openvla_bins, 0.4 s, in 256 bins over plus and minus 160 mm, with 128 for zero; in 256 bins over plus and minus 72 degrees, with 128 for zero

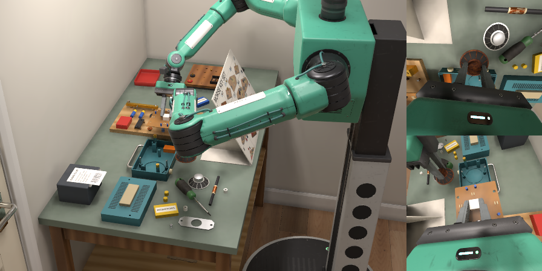R -137 -80 2135, -14 97 -18, -98 -11 17, 23. L -62 51 2013, 0 83 55, -34 52 -79, 31. Base. Camera 1245, 0 -83 -55

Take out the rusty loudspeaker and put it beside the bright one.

128 128 128 128 128 128 0 129 159 149 128 128 128 49 128 128 128
